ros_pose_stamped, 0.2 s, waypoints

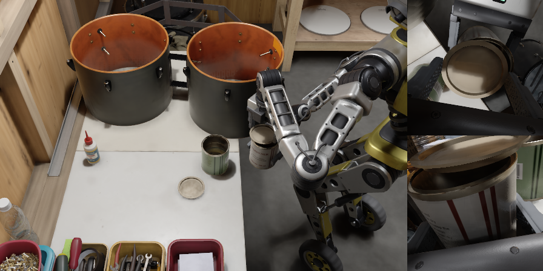R 225 384 60, -4 98 -17, 100 4 0, 89. L 238 374 147, -4 -1 -100, -100 -4 4, 85. Camera -286 1159 1164, 47 -47 -75, -70 -71 0
right_pose: {position: {x: 0.2255, y: 0.3841, z: 0.0598}, orientation: {x: -0.531, y: -0.552, z: -0.446, w: 0.462}}
right_gripper: {position: 0.0894}
left_pose: {position: {x: 0.2376, y: 0.3743, z: 0.1474}, orientation: {x: 0.720, y: -0.694, z: -0.011, w: 0.015}}
left_gripper: {position: 0.0854}

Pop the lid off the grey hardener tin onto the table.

right_pose: {position: {x: 0.2258, y: 0.3838, z: 0.0601}, orientation: {x: -0.531, y: -0.552, z: -0.447, w: 0.462}}
right_gripper: {position: 0.0792}
left_pose: {position: {x: 0.2376, y: 0.3743, z: 0.1498}, orientation: {x: 0.719, y: -0.694, z: -0.011, w: 0.016}}
left_gripper: {position: 0.0702}
